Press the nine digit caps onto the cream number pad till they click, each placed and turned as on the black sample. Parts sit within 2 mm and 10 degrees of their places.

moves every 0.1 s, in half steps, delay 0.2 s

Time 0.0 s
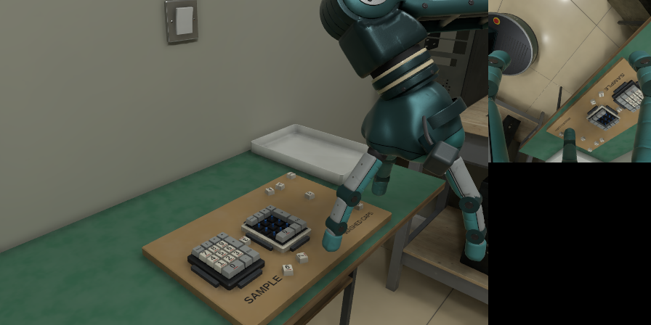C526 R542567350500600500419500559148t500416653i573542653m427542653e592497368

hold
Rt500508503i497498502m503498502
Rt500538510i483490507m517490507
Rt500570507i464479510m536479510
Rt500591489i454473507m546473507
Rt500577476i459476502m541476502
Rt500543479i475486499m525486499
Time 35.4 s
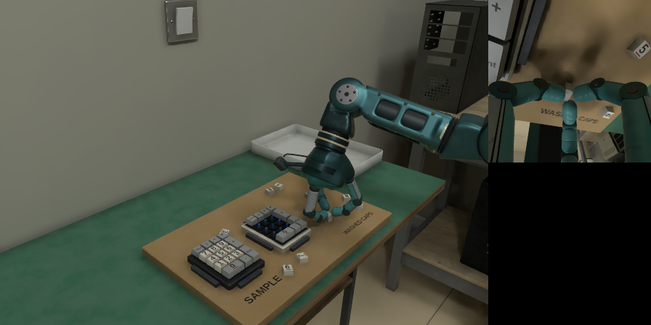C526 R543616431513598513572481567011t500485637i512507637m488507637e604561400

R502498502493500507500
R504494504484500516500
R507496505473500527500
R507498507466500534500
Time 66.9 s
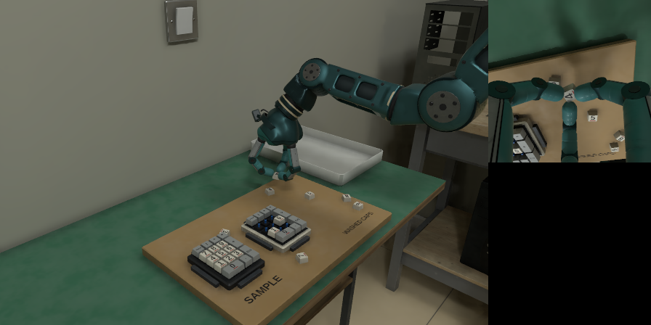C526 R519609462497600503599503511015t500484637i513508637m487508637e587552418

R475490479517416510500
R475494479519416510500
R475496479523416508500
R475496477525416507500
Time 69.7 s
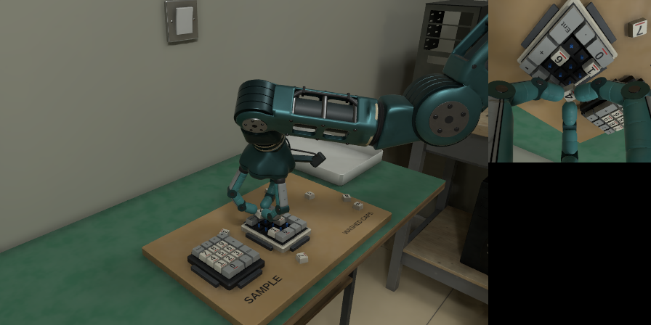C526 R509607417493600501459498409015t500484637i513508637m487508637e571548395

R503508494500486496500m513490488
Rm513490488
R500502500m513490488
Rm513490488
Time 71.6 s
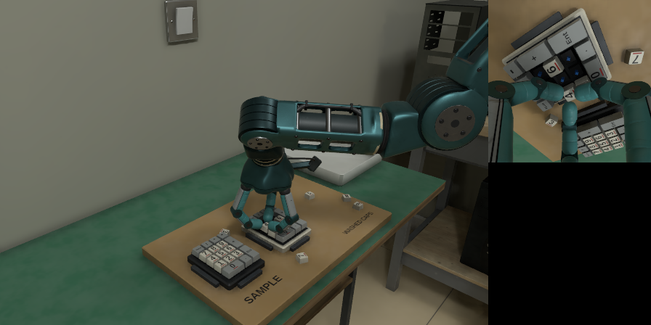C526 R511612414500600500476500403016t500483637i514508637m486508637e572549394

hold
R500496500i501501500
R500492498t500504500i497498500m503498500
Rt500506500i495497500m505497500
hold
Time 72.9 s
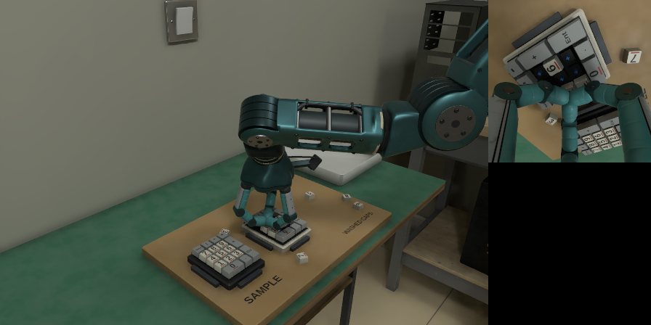C526 R511612414500600500476500403000t500491635i507504634m493504635e572549393

Ri502501502
R502516500t500498503i502501504m498501503
R500504500t500499501i500500501m500500501
R500492500t500501500i499499500m502499499
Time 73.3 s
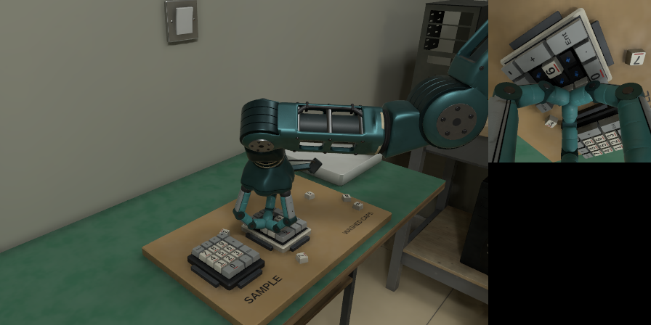C526 R511613414499600500476500403000t500491634i507504634m493504634e571549393

R500486500t500497500i502501500m499501500
R502484502t500492501i507504501m493504501
R502488500t500488501i511506501m489506501
Ri510506501m490506501
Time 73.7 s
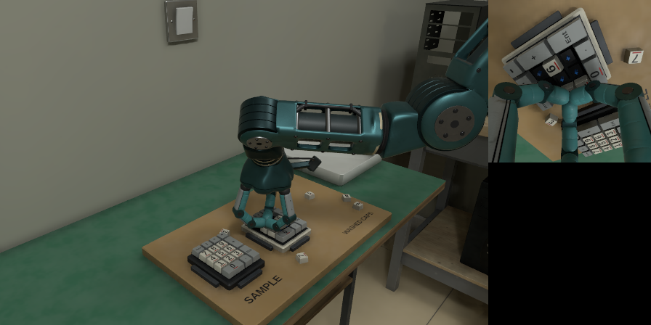C526 R510612414500600500476500403001t500490635i507504635m493504635e572549393

Ri506503501
hold
hold
hold
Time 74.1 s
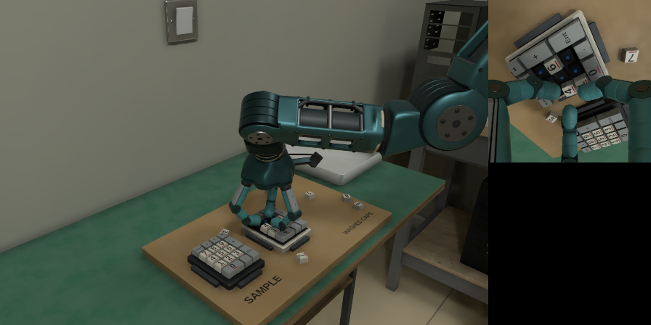C526 R511610414500600500476500403025t500479636i518510636m482510636e572549393

R502496504500508504500
R505492508501518508500
R506490515502536518500
R504492522503550526500
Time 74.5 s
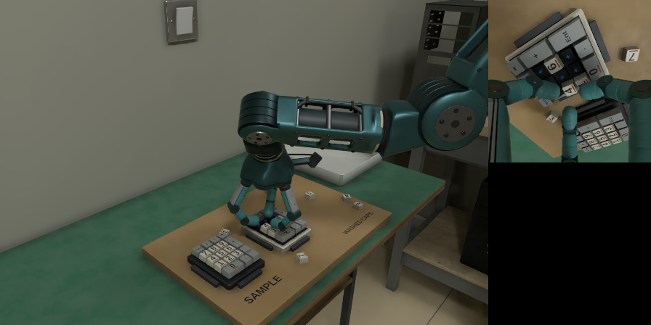C526 R510610414500600500476500403027t500478636i518511636m481511636e572549394

R505494528500564536500
R506492532497572543500
R508490535493576545500
R510488535489574544500
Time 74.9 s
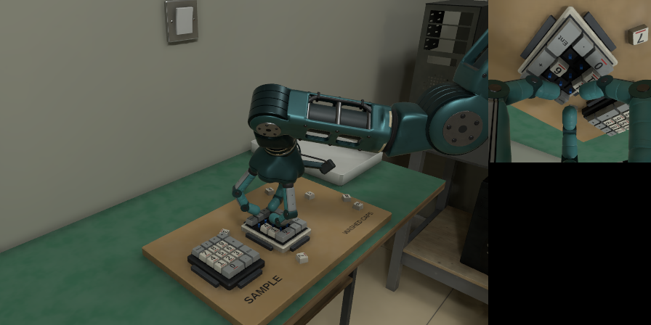C526 R511608419482598504445494417027t500478636i518511636m481511636e577552395

R512486537485574544500
R512484537481574544500
R516484538474574541500
R520486538470572538500
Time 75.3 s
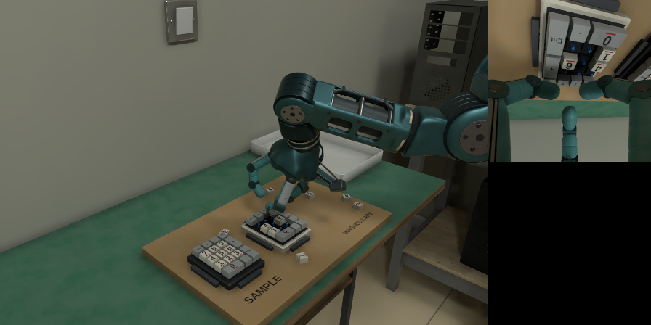C526 R512606426457589514417466457027t500478636i518511636m481511636e587556397

R526488539466574534500
R532492539463574530500
R538498536458574525500
R542502536456574521500
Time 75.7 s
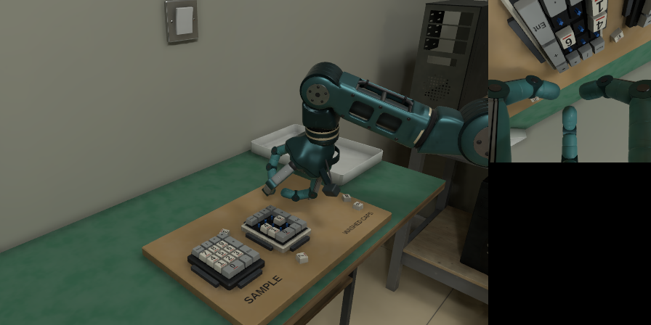C526 R516602434443579524421440511027t500478636i519511636m481511636e595559399

R546508533453574515500
R547510529453572509500
R551514527452574503500
R553516524454574499500
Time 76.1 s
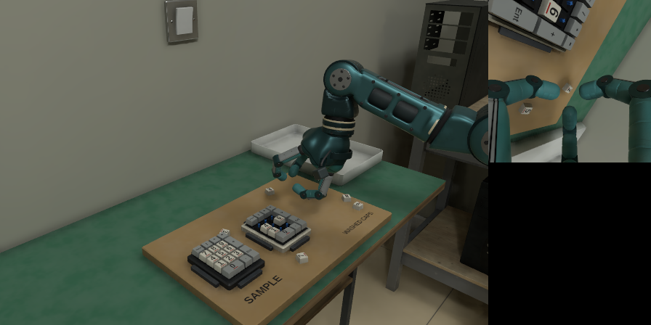C526 R523602441445578530446440559027t500478636i519511636m481511636e601560401

R555516520455576495500
R554516518457576493500
R554512516458576489500
R556508514458576485500
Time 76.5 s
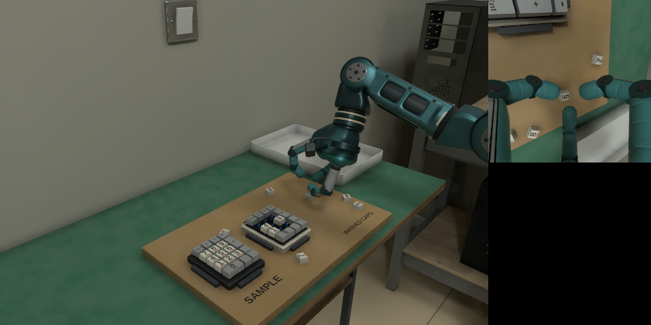C526 R534605446459587528489465593027t500478636i519511636m481511636e605561403

R556504512462576482500
R554506512466576480500
R547510511470572479500
R541512508476562483500
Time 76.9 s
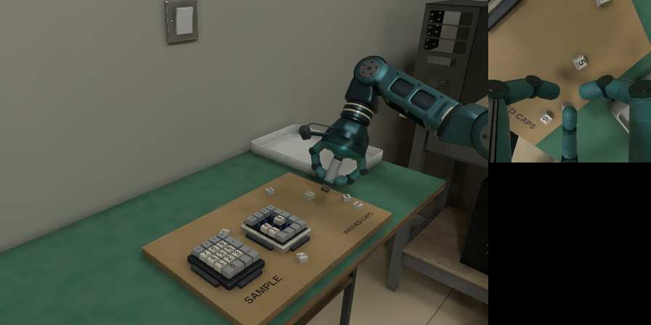C526 R547608449482597515545495589027t500478636i519511636m481511636e606561405

R529512505484544486500
R518510502491528491500
R508506501498514496500
R504504500
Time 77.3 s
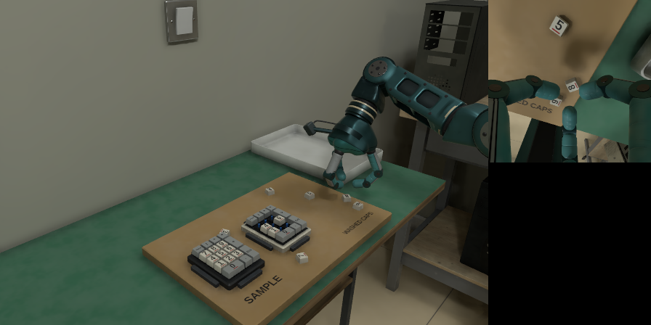C526 R556610450498600501579501562027t500478636i519511636m481511636e608561406

R500502500
R500502500500500500500
hold
hold
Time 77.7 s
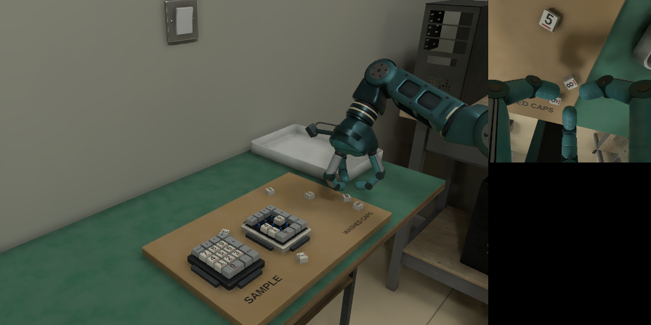C526 R557611450500600500582500557027t500478636i519511636m481511636e608561406

R500512502
R500524502
R500528502
R500524500t500501500i499499500m501499500
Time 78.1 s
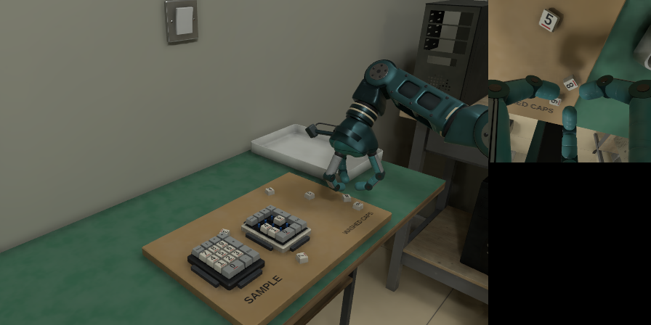C526 R558612450500600500582500557027t500478636i519511636m481511636e608561406

R500518500t500503499i497498498m503498498
R500512500t500501500i499500500m501499500
R500506500
R500502500
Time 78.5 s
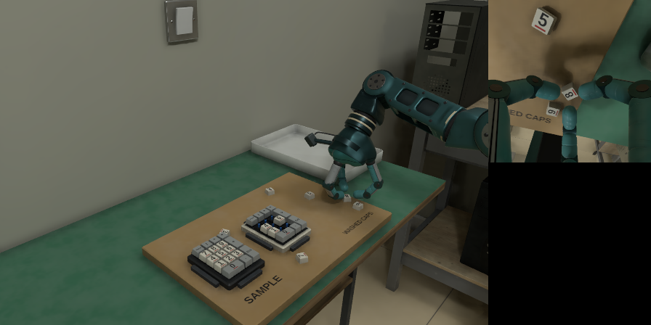C526 R557617451500600500582500557024t500480636i517510636m482510636e608561406

hold
Rt500504500i496498500m504498500
hold
R500500500500502500500t500504500i496498500m504498500
Rt500504500i496498500m504498500
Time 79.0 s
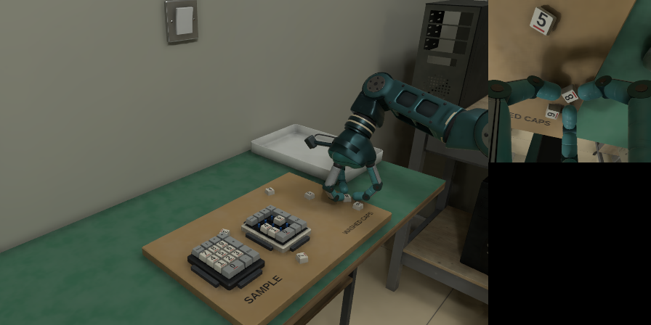C526 R558618451500600500582500557024t500480636i517510636m482510636e608561406

Ri496498500m504498500
Rt500500499i498499499m502499499
Rt500504497i494496495m507496495
Rt500507494i489494491m511494491
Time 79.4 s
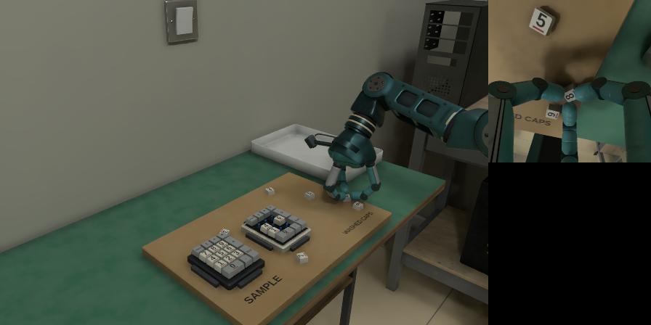C526 R557618451500600500583500556015t500484637i513508637m486508637e608561405

Rt500508494i488493490m512493490
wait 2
R500492500
R500482500500498500500
R496468498502492502500
R492458497507482505500
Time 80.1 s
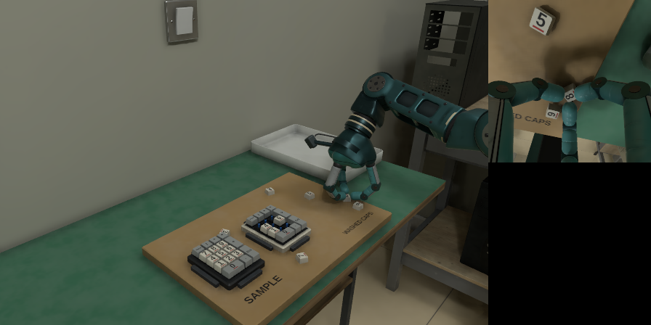C526 R558617451500600500583500556015t500484636i513508637m486508637e608561405

R481458494513464511500
R473464489520448516500
R464474486526434519500
R460484486532426519500
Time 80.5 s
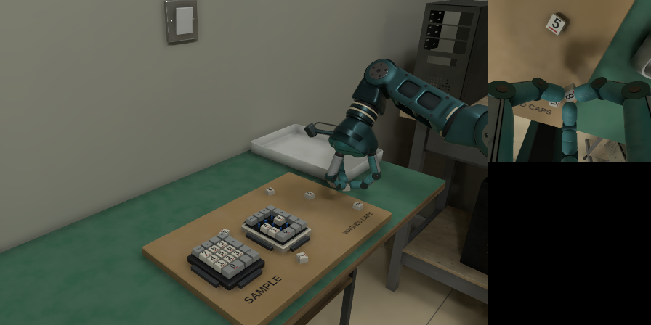C526 R556610450496600504575500566015t500484636i513508637m486508637e608561405

R458492485536422518500
R456494485540422516500
R456496483542424513500
R456498483543424509500
